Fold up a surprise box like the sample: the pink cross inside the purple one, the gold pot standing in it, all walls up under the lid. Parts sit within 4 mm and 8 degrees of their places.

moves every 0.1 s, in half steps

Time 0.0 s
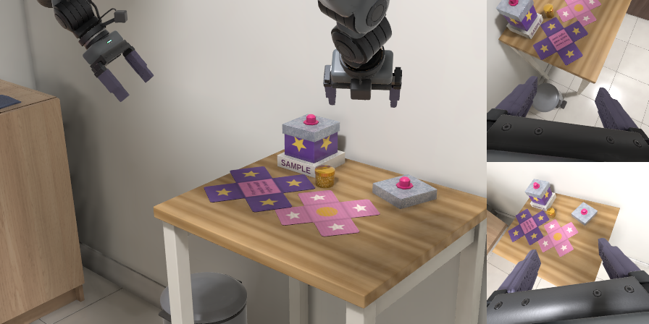C523 R550602561514569571598501479094e498511465 L438621656560578484456516412094e332527674

hold
hold
R498502502500502502500
R494504504500504506500
R490506507501508512500
R487508511501512516500e504506506
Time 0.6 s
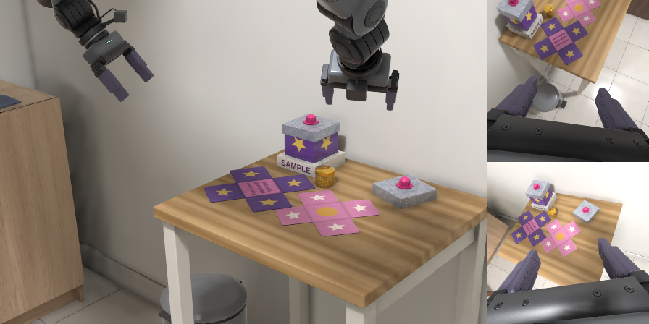C523 R548603562513569571596508474094e497512465 L438621656560578484456516412094e332527674

R483512513499514518500e506504508
R481512517499516522500e503510510
R477516519499520526500e503512510
R473516523498522528500e505512512
R468516526498524532500e505512514
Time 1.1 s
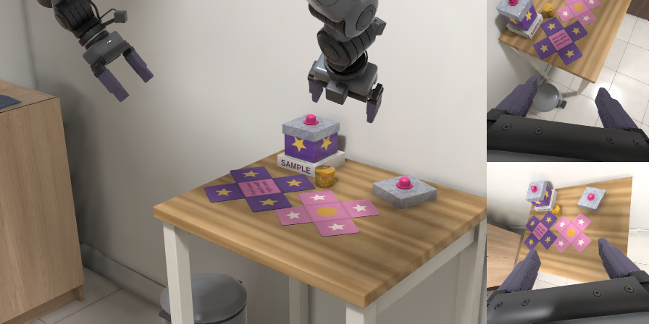C523 R542607567509573568585530457094e499514468 L438621656560578484456516412094e331528674

R466518528498526534500e505516518
R462518530496530536500e507516518
R458516534496532538500e509516523
R458516536494532540500e509516525
R456516538492534540500e510516529
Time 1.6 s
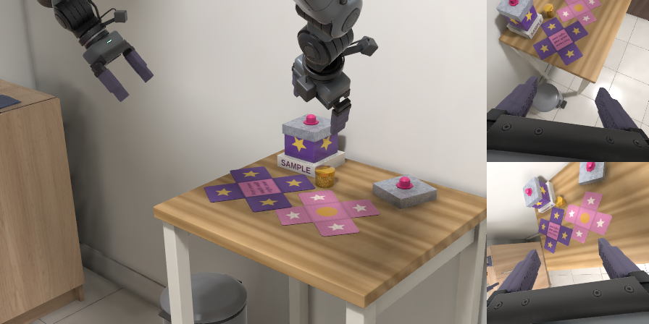C523 R531612577501577564553553434094e501519473 L438621656560578484456516412094e332527674

R452514539492536540500e512516531
R452512539490536539500e514514533
R454510538488536539500e516512535
R454506538486538537500e516510537
R454504536484540535500e516508539
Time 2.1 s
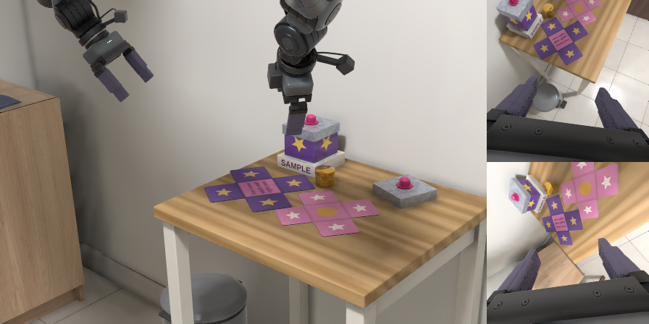C523 R518615588493583556505556417094e505523483 L438621656560578484456516412094e332527674

R454504534484540533500e518506541
R458502532482540529500e520502541
R462500528482540527500e520500543
R468498526483540523500e520496543
R471498520481540521500e520494543
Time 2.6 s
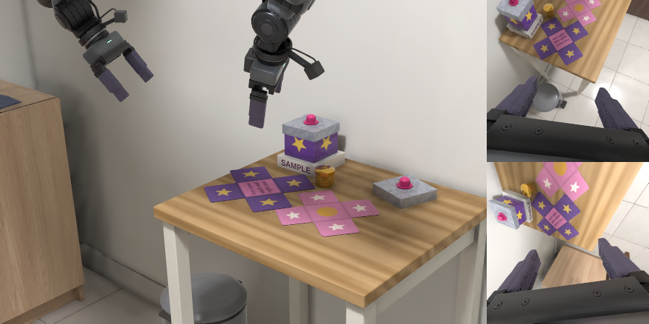C523 R507615596491589545459538417094e510523494 L438621656560578484456516412094e332527674

R475496519481542517500e518492543
R481494515483542513500e518488541
R487492511485540509500e518486541
R491492510486538507500e518484541
R496492508486538505500e516484541
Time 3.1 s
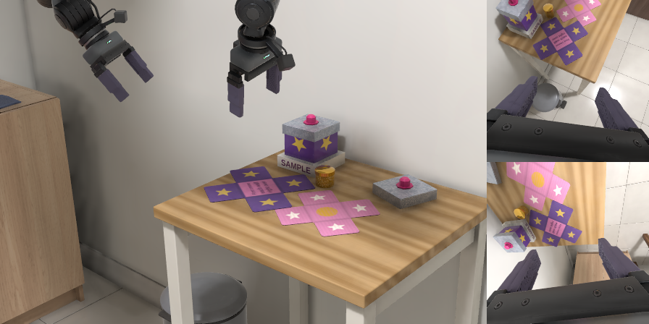C523 R503613599497594534427521435094e515520506 L438621656560578484456516412094e332528674

R502490506488536501500e514482537
R506490502490534499500e514480533
R508490500492532498500e512480531
R508490500494530496500e510480529
R510488501494528496500e511480527
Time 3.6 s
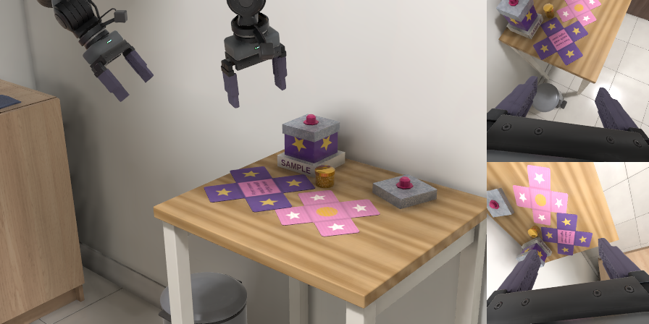C523 R505610600508596526410518459094e519514515 L438621656560578484456516412094e332527674

R514490501496526496500e509482525
R514490501498522496500e507484520
R512490499498518496500e505486516
R510492499498516496500e505488514
R508494498498512496500e503490512
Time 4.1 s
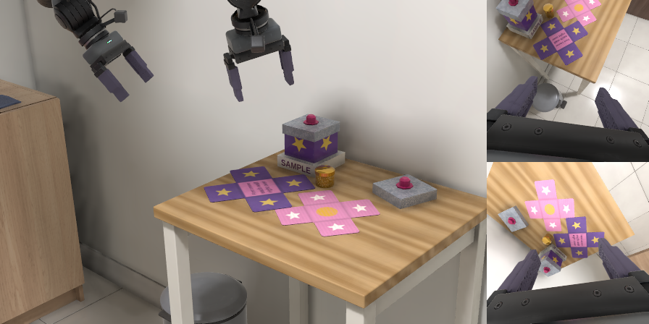C523 R508608600516596522405521477094e521510520 L438621656560578484456516412094e332527674

R506494498500508498500e502492508
R504496500500506498500e502496504
Re502498504
hold
hold
hold
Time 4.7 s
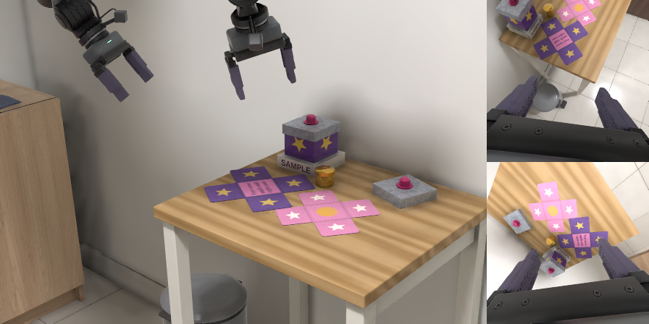C523 R509607600518596521405522480094e521509521 L438621656560578484456516412094e331528674

hold
L502500500498498500500
L504500498496494502500
L504500496494492504500
L506500496490488505500e514498505
L510502497486484507500
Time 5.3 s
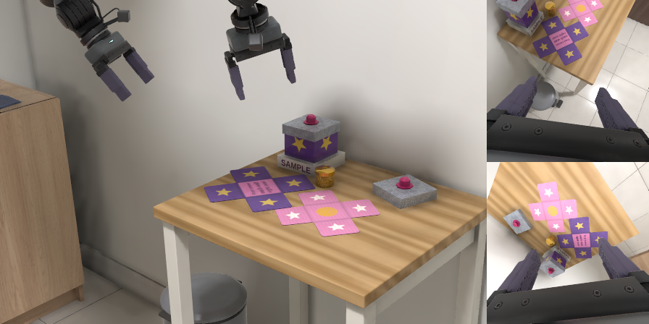C523 R509607600518596521405522480094e521509521 L439621655559579484461510408094e333528674

L512500497483480509500e520500505
L514500495483476511500e524498507
L516500495481474511500e526498507
L516500495479472513500e528500506
L516498495479468515500e530498506
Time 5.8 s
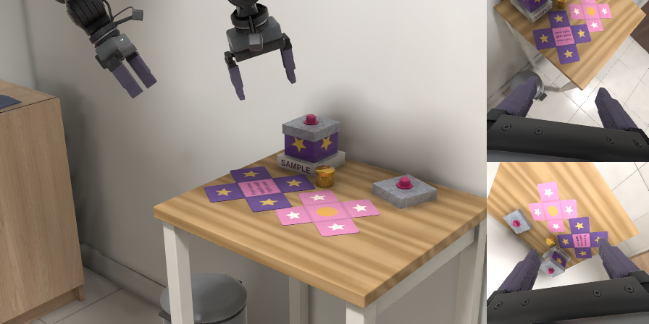C523 R509607600518596521405522480094e521509521 L443621654554582483484490402094e340528676

L518498497479464515500e532496508
L518498497477462517500e536496508
L518496499477460519500e538494508
L520494499479456517500e540494506
L520494501479454517500e540492506
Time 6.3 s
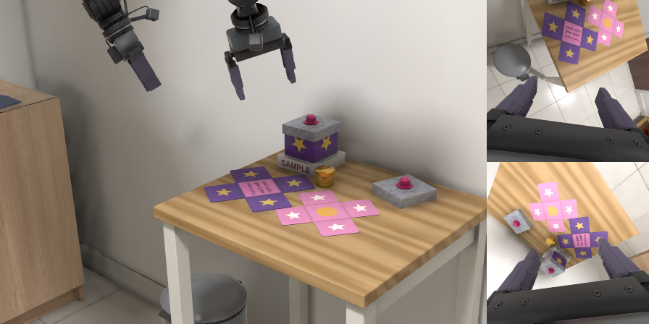C523 R509607600518596521405523480094e521509521 L448620653547587484524470408094e349526678

L520494503481452519500e542490506
L520492505483452519500e544488506
L520490505485452517500e542486506
L518488509485450515500e542484506
L517488511487448515500e540482506
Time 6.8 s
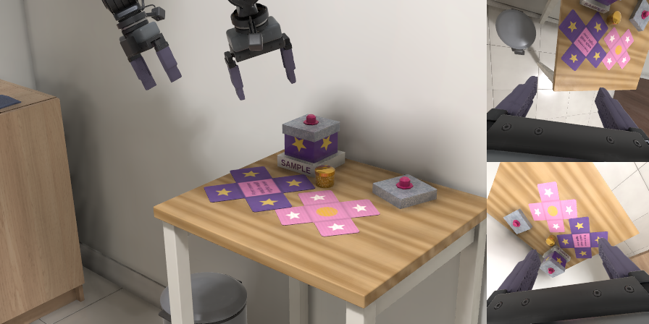C523 R509607600518596521405522480094e521509521 L454618655538592489567464435094e361523679

L517488513489450513500e540482504
L517486513491452512500e538482502
L515484515493452512500e538480502
L515484515495454510500e536480502
L513484515498456508500e532482502
